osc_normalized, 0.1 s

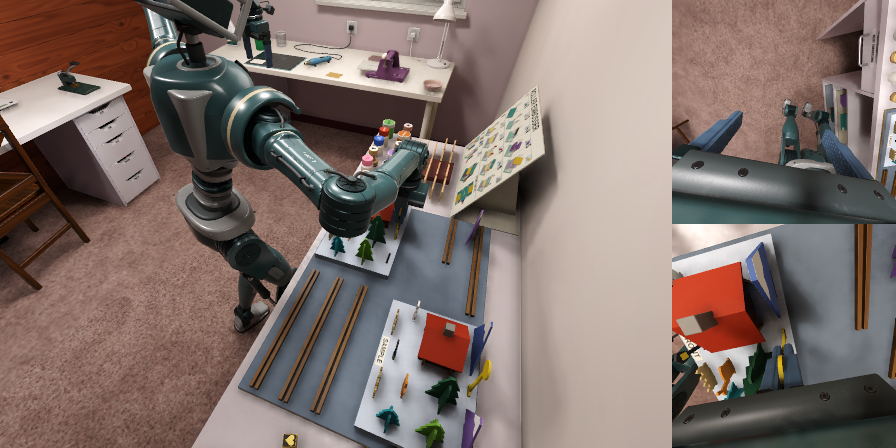R 280 -462 970, 0 0 -100, 43 -90 0, 3. L 338 244 1201, 0 0 -100, 0 -100 0, 110. Base. Camera -296 -812 1601, 49 51 -71, 73 -69 0

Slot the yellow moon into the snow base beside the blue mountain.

[0.000, 0.000, 0.000, 0.000, 0.000, 0.000, 0.65, 0.000, 0.000, 0.000, 0.000, 0.000, 0.000, -1.00, 0.000, 0.000, 0.000]
